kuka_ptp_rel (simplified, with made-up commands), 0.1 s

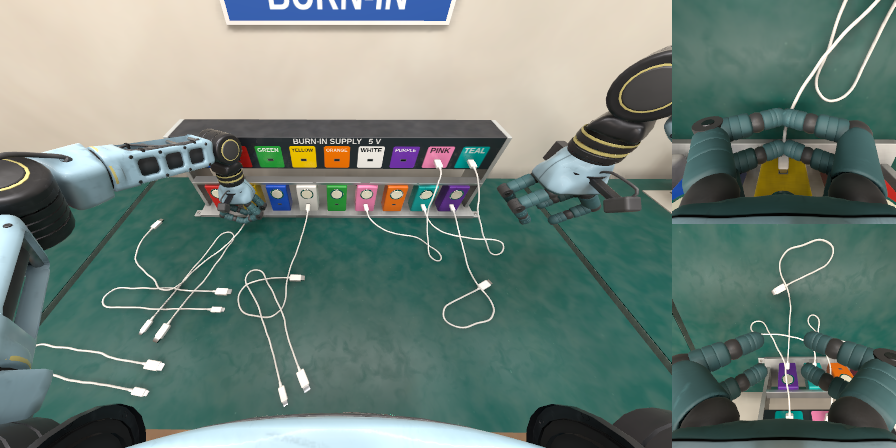R joints 118 78 -99 112 103 -105 -55, 402 -353 212, 0 0 -100, 0 100 0, 34, tips 19 -25 110, 19 25 110, -19 25 109, -19 -25 109. L joints 99 36 -118 70 109 -78 -62, 547 254 33, -12 0 -99, 1 100 0, 0, tips 19 4 107, 19 -5 108, -19 -5 108, -19 6 108. Torso joints 625. Base. Head 0 50. Camera 129 -1 521, 64 0 -77, 0 -100 0

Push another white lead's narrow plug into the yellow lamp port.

R: PTP_REL {A1 -0.05, A2 -0.08, A3 -0.03, A4 -0.12, A5 -0.02, A6 0.04, A7 -0.05}
L: PTP_REL {A1 -0.17, A2 -0.40, A3 0.15, A4 -0.84, A5 0.12, A6 -0.23, A7 -0.39}
L: GRIP(0.5)
SET_base({forward -0.4, left 0.0, turn_left 0.04})
